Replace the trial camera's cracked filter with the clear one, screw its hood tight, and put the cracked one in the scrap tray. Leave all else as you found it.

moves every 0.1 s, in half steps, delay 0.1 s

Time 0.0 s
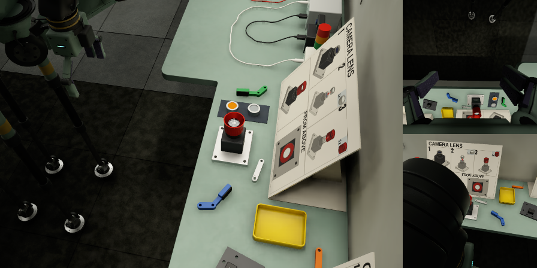C552 R425650410500600500519500598120e446632487

hold
B504500500
B515498500
B531496500
B545495500
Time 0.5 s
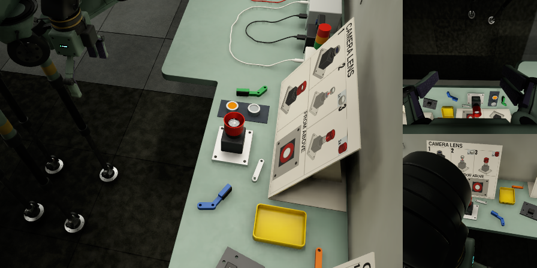C552 R430650409501600500519500598120e452632485

B554494500
B558494500
B559494500
B556494500
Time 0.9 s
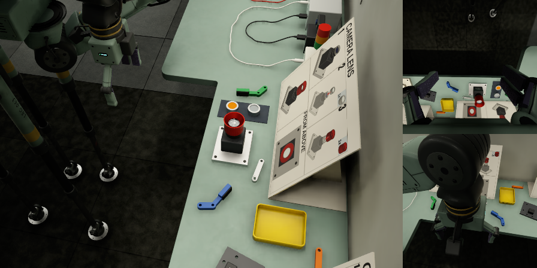C552 R451650402501600500519500598120e469632480

B547495500
B535496500
B519498500
hold
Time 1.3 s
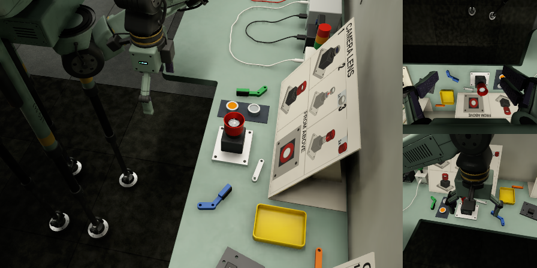C552 R470651397500600500519500598120e490632473

hold
hold
hold
hold
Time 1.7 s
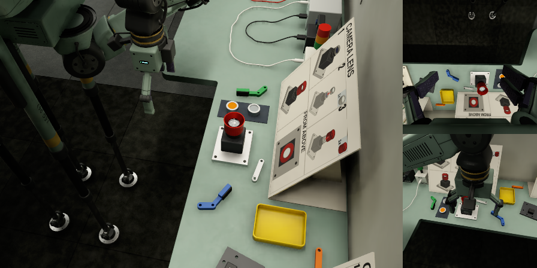C552 R469650397500600500519500598120e490632473

hold
R508504502500504500500e498500508
R520512504500506500482e496500518
R538520506500510500500e490496532
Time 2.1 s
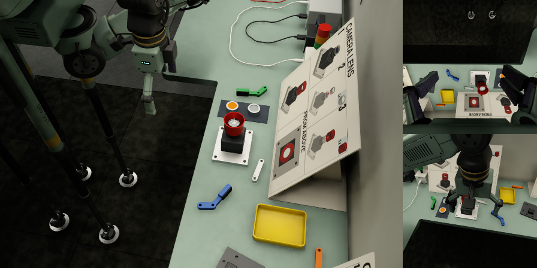C552 R471651397500600500521500598120e490632475

R554528510500512500471e482490544
R572536515500512500500e476486550
R584540517498512500471e488508540
R588542517498512500500e494516532
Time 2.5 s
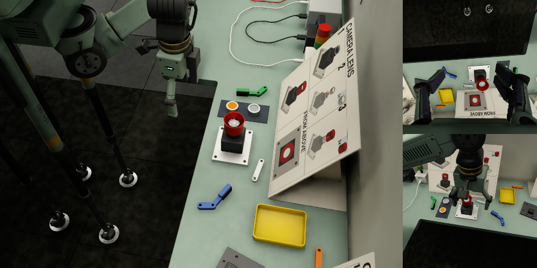C552 R483657400500600501529500596095e486630482

R590544517500512500479e496514526
R588544517500512498500e502520518
R584548517500512498500e508530512
R570546513500512498500e500512512
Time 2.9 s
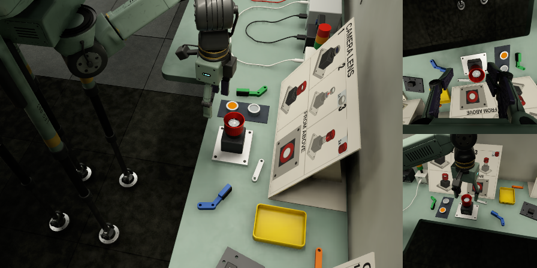C552 R501667404499600500538500593070e486634487

R556540510500512498500e496502510
R534528506500510498500e498504506
R518522504500508498500
R508510500
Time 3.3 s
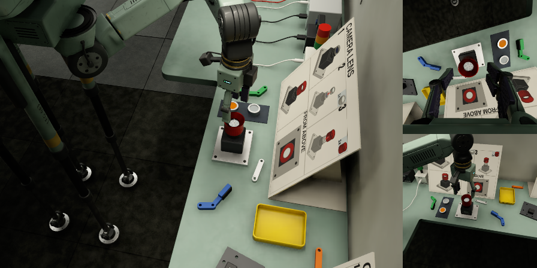C552 R512675406499600501545500589070e486637489

hold
hold
hold
R498510494
R498524490498500500500
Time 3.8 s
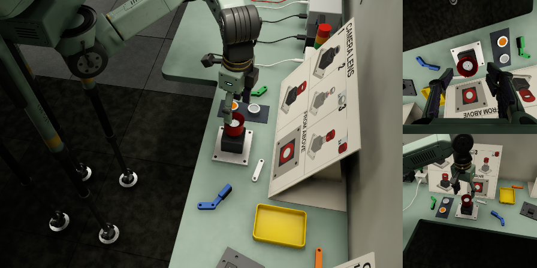C552 R512675406500600500546499589070e487638489

R498538492
R500546496
R500544498
R500536500500500500492
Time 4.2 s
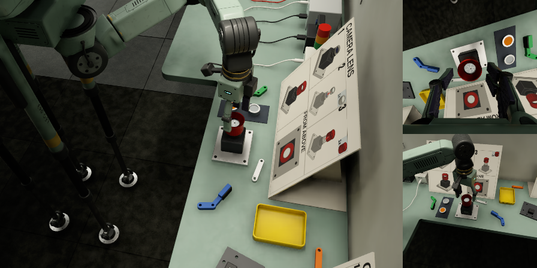C552 R512683404500600500546500589070e488641489

R500524500
R500514500500500500470
hold
hold
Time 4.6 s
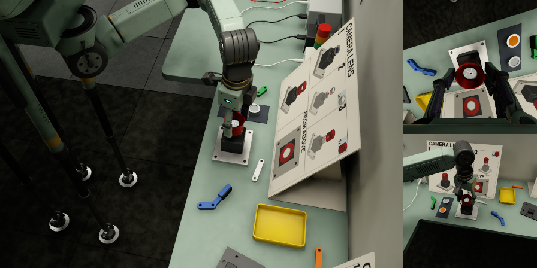C552 R512688404500600500546500589053e488644490

hold
hold
hold
R498500500
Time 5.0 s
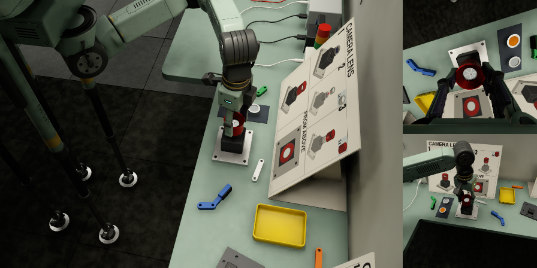C552 R512688404500600500546500589049e488644490

hold
hold
R498500500500454500500
R498498500500406500500
R498498500500386500500
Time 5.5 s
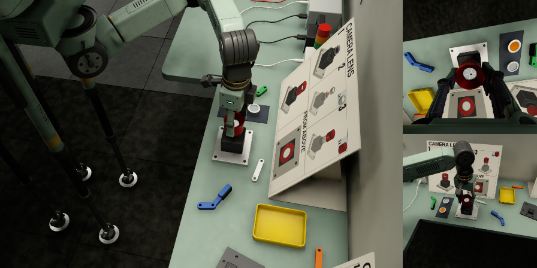C552 R512688404500600500515500599049e487641490

R498496500500388502500
R498496500500386502500
R498494500500386502500e494484500
R498494500500386500500
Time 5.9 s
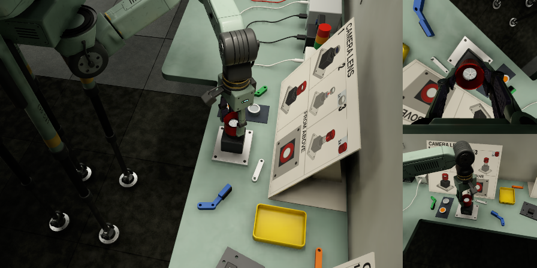C552 R512688404500600500445500583049e485635490

R498494500500388500500e502502498
R498494500500388502500
R498494500500386502500e504506498
R498494500500386502500e500498498
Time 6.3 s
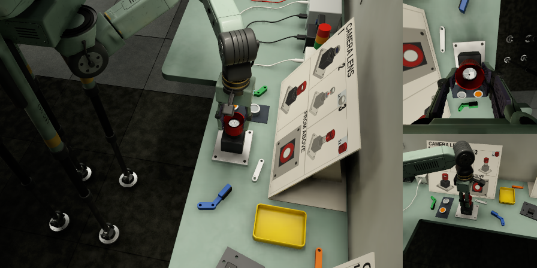C552 R512688404500600500401500516049e484635490

R498494498500388502500e500498498
R498494500500388502500e500498498
R500494500500386502500e504506498
R500494500500386502500e502504500
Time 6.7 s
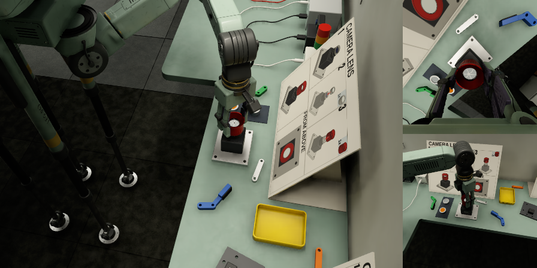C552 R512688404500600500422500437049e485634490

R500494500500388500500e498494500
R500494500500388500500e500500500
R500494500500384500500e498496500
R500494500500388500500e502504498
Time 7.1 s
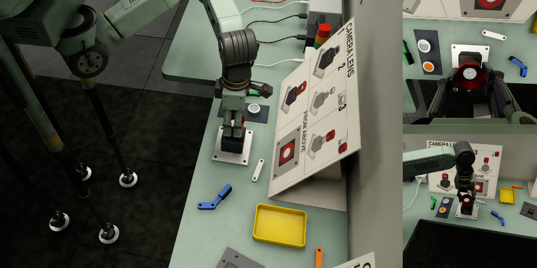C552 R512688404500600500494500400049e485635490

R500494500500388500500
R500494500500386500500e500500500
R500494500500384500500e498498502
R500494500500386500500e494486500
